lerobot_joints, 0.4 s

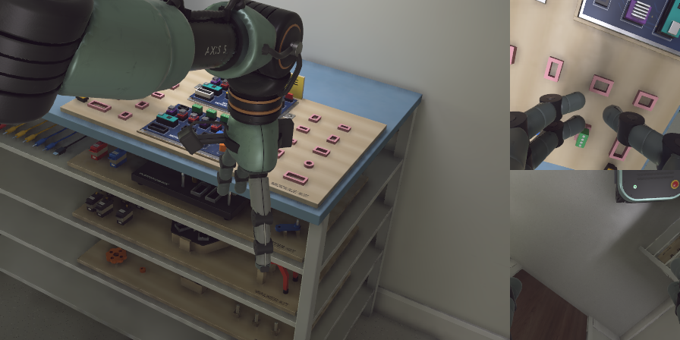R joints -24 88 132 71 -74 -46, 327 -369 1069, 0 0 -100, 0 100 0, 126, tips 0 -75 146, 12 74 147, -12 74 147. L joints -25 45 102 42 -74 70, 300 440 864, 0 0 -100, -47 -88 0, 15, tips 0 15 144, 12 -17 145, -12 -16 145. Torso joints 877. Base. Camera 127 -1007 1584, 26 79 -55, 96 -27 6
{"right_j1.pos": -24.5, "right_j2.pos": 87.6, "right_j3.pos": 132.1, "right_j4.pos": 71.5, "right_j5.pos": -73.6, "right_j6.pos": -45.8, "right_grip.pos": 100, "right_thumb_x.pos": 0.0, "right_thumb_y.pos": -74.9, "right_thumb_z.pos": 145.6, "right_index_x.pos": 11.5, "right_index_y.pos": 73.6, "right_index_z.pos": 146.7, "right_middle_x.pos": -11.5, "right_middle_y.pos": 73.6, "right_middle_z.pos": 146.7, "left_j1.pos": -24.8, "left_j2.pos": 45.1, "left_j3.pos": 101.7, "left_j4.pos": 42.1, "left_j5.pos": -73.6, "left_j6.pos": 70.3, "left_grip.pos": 12, "left_thumb_x.pos": 0.0, "left_thumb_y.pos": 15.5, "left_thumb_z.pos": 143.6, "left_index_x.pos": 11.5, "left_index_y.pos": -16.5, "left_index_z.pos": 145.3, "left_middle_x.pos": -11.5, "left_middle_y.pos": -15.8, "left_middle_z.pos": 145.2, "t1.pos": 877.2, "forward.pos": 0.0, "left.pos": 0.0, "turn_left.pos": 0.0}

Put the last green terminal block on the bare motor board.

{"right_j1.pos": -23.8, "right_j2.pos": 86.2, "right_j3.pos": 132.0, "right_j4.pos": 71.1, "right_j5.pos": -74.9, "right_j6.pos": -46.3, "right_grip.pos": 100, "right_thumb_x.pos": 0.0, "right_thumb_y.pos": -74.9, "right_thumb_z.pos": 145.6, "right_index_x.pos": 11.5, "right_index_y.pos": 73.6, "right_index_z.pos": 146.8, "right_middle_x.pos": -11.5, "right_middle_y.pos": 73.6, "right_middle_z.pos": 146.8, "left_j1.pos": -34.5, "left_j2.pos": 52.6, "left_j3.pos": 97.6, "left_j4.pos": 48.9, "left_j5.pos": -60.2, "left_j6.pos": 52.1, "left_grip.pos": 16, "left_thumb_x.pos": 0.0, "left_thumb_y.pos": 19.3, "left_thumb_z.pos": 145.3, "left_index_x.pos": 11.5, "left_index_y.pos": -18.7, "left_index_z.pos": 146.3, "left_middle_x.pos": -11.5, "left_middle_y.pos": -18.9, "left_middle_z.pos": 146.0, "t1.pos": 877.1, "forward.pos": 0.2, "left.pos": 0.1, "turn_left.pos": 0.0}
